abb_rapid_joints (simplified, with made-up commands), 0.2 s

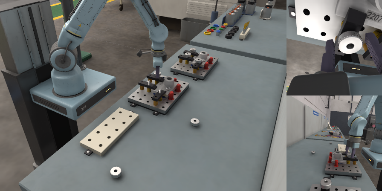R joints -43 31 0 119 -9 35 5, 381 299 93, 1 1 -100, 49 -87 0, 48. Torso joints 503. Base. Camera 871 -672 667, -42 72 -56, 86 51 0
MoveAbsJ [-42.8,30.6,0.2,118.8,-9.1,34.9,5.0], v10, fine, tool0;
g_MoveTo 48.0;
Set_torso [503.2];
Set_base [0.0,0.0,0.0];

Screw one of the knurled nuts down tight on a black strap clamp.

MoveAbsJ [-36.6,29.9,8.1,120.9,-16.6,33.9,-15.4], v200, fine, tool0;
